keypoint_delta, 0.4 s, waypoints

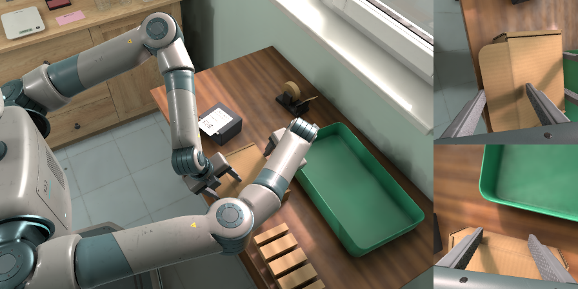R 192 985 648, -12 97 23, 46 26 -85, 90. L 29 969 563, 40 89 22, 78 -46 42, 80. Camera 1035, 0 80 60, 100 0 0

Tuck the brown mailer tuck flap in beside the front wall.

R498500499503500502505500502 L523487513497503500496500497
